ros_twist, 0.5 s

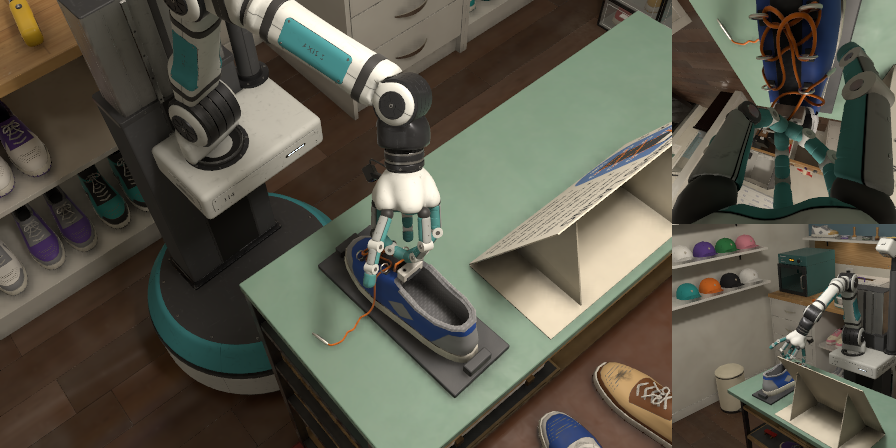R 645 9 147, 41 -37 -84, 84 50 19, 0, tips 0 -6 135, 89 -29 145, 4 4 136, -7 5 134, -89 -29 145. Base. Camera 1087 -420 1114, -48 33 -81, 66 75 -8

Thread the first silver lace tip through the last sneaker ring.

twist: {linear: {x: -0.012, y: -0.002, z: -0.010}, angular: {x: 0.14, y: 0.14, z: -0.10}}
gripper: {position: 0.000}
thumb: {thumb_x: 0.000, thumb_y: 0.000, thumb_z: 0.000}
index: {index_x: 0.000, index_y: 0.000, index_z: 0.000}
middle: {middle_x: -0.002, middle_y: -0.002, middle_z: -0.002}
ring: {ring_x: 0.000, ring_y: 0.000, ring_z: 0.000}
little: {little_x: 0.000, little_y: 0.000, little_z: 0.000}
cmd_vel: {linear: {x: 0.000, y: 0.000}, angular: {z: 0.000}}
